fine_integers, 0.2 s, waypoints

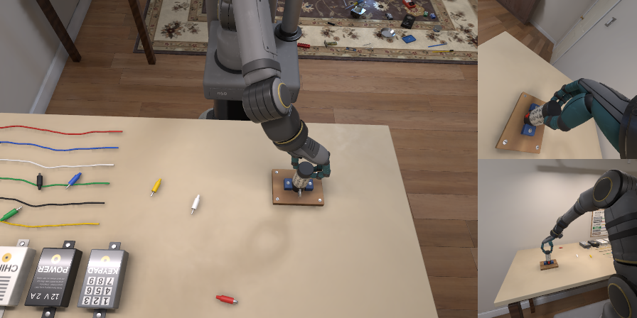R 490 161 107, 0 0 -100, 33 94 0, 26, tips 12 19 104, 21 58 105, 5 58 105. Base. Camera 786 17 677, -48 0 -88, -4 100 2
48998,16081,10730,-5310,-30931,37,2606,1218,1933,10448,2083,5784,10519,481,5814,10521,0,0,0

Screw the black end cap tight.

49025,16076,10746,-12888,-28608,18,1130,1455,3772,9974,1909,5005,10333,465,4909,10209,9,9,-2
